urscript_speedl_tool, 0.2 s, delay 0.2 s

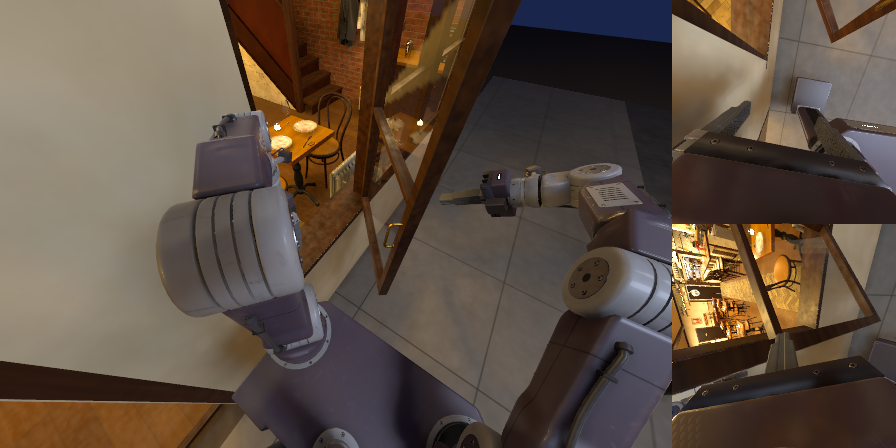R 295 427 431, -67 58 46, 61 79 -12, 0. L -142 452 340, 0 100 0, 78 0 -63, 110. Camera 1809, 0 78 63, 100 0 0

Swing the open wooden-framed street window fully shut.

speedl(in_tool([0.000, 0.000, 0.000, 0.00, 0.00, 0.00]), a=5) # right
rq_move(255) # right
speedl(in_tool([0.000, 0.000, 0.000, 0.00, 0.00, 0.00]), a=5) # left
rq_move(0) # left
